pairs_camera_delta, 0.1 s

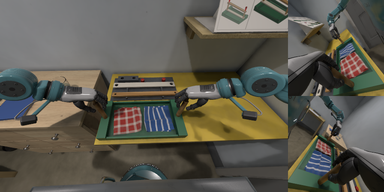R 169 43 408, -20 57 80, -93 -38 3, 27, tips 14 25 125, 21 67 126, 4 68 126. L -189 50 402, 16 57 81, -92 39 -9, 29, tips 14 -23 125, 20 -66 125, 4 -67 125. Base. Head -2 52. Camera 477, 0 -62 -79

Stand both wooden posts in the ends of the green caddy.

R: position x=-1 y=+2 z=+5 rotation rx=+1.5 ry=-5.0 rz=+0.1 grip=+29 thumb thumb_x=+1 thumb_y=-17 thumb_z=+0 index index_x=+0 index_y=+17 index_z=+0 middle middle_x=+0 middle_y=+17 middle_z=+0 | L: position x=+1 y=+3 z=+4 rotation rx=+1.5 ry=+5.3 rz=-0.4 grip=+30 thumb thumb_x=+1 thumb_y=+16 thumb_z=-1 index index_x=+0 index_y=-18 index_z=+0 middle middle_x=+0 middle_y=-18 middle_z=+0 | base forward=+0 left=+0 turn_left=+0.0 | head pan=+0.0 tilt=-0.1
